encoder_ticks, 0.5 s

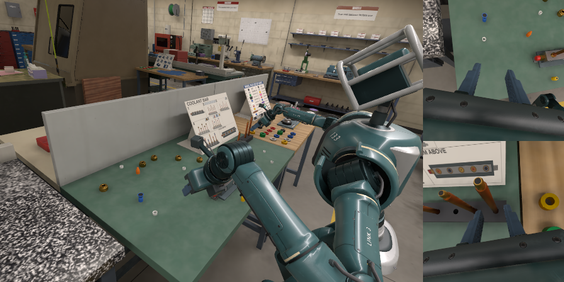R joints 48 68 -42 79 -102 55 -7, 590 -482 84, 63 11 -77, 18 -98 1, 38. L joints 136 104 -114 123 -88 75 1, 400 409 207, 58 -21 -79, -34 -94 0, 45. Torso joints 373. Base. Camera 116 829 586, 46 -78 -42, -83 -54 10
2600,2817,1565,2952,886,2678,1973,38,3599,3234,751,3444,1044,2905,2060,45,373,0,0,2048

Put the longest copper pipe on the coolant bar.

2603,2773,1541,2897,872,2645,1952,38,3600,3234,751,3444,1045,2905,2060,45,373,0,0,2048
